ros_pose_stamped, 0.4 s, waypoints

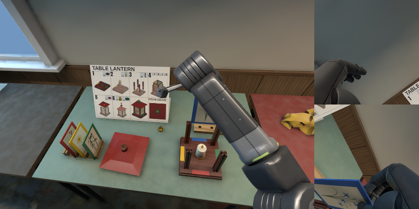R 457 -533 336, -16 -47 -87, 98 -18 -8, 0, tips 17 41 123, 22 55 124, 5 53 122, -12 62 122, -28 64 109. L 549 63 585, 47 -17 -87, -81 30 -50, 96, tips 15 12 123, 21 -106 124, 4 -106 125, -13 -107 122, -28 -104 102. Base. Camera 101 -330 750, 66 -4 -75, -13 -99 -6
right_pose: {position: {x: 0.4570, y: -0.5334, z: 0.3364}, orientation: {x: 0.737, y: 0.625, z: -0.220, w: 0.135}}
right_gripper: {position: 0.0000}
right_thumb: {thumb_x: 0.0166, thumb_y: 0.0407, thumb_z: 0.1231}
right_index: {index_x: 0.0215, index_y: 0.0546, index_z: 0.1237}
right_middle: {middle_x: 0.0046, middle_y: 0.0533, middle_z: 0.1216}
right_ring: {ring_x: -0.0124, ring_y: 0.0620, ring_z: 0.1217}
right_little: {little_x: -0.0277, little_y: 0.0638, little_z: 0.1092}
left_pose: {position: {x: 0.5489, y: 0.0628, z: 0.5852}, orientation: {x: -0.553, y: 0.792, z: -0.210, w: 0.149}}
left_gripper: {position: 0.0960}
left_thumb: {thumb_x: 0.0150, thumb_y: 0.0120, thumb_z: 0.1231}
left_index: {index_x: 0.0211, index_y: -0.1056, index_z: 0.1242}
left_middle: {middle_x: 0.0040, middle_y: -0.1062, middle_z: 0.1253}
left_ring: {ring_x: -0.0126, ring_y: -0.1069, ring_z: 0.1215}
left_little: {little_x: -0.0281, little_y: -0.1044, little_z: 0.1022}
base: {forward: 0.0000, left: 0.0000, turn_left: 0.000}

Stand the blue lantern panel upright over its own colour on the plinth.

right_pose: {position: {x: 0.4568, y: -0.5339, z: 0.3284}, orientation: {x: 0.737, y: 0.624, z: -0.218, w: 0.140}}
right_thumb: {thumb_x: 0.0165, thumb_y: 0.0517, thumb_z: 0.1188}
right_index: {index_x: 0.0211, index_y: 0.0491, index_z: 0.1210}
right_middle: {middle_x: 0.0045, middle_y: 0.0488, middle_z: 0.1185}
right_ring: {ring_x: -0.0124, ring_y: 0.0620, ring_z: 0.1218}
left_pose: {position: {x: 0.5490, y: 0.0629, z: 0.5853}, orientation: {x: -0.554, y: 0.792, z: -0.210, w: 0.148}}
base: {forward: 0.0001, left: 0.0001, turn_left: 0.000}
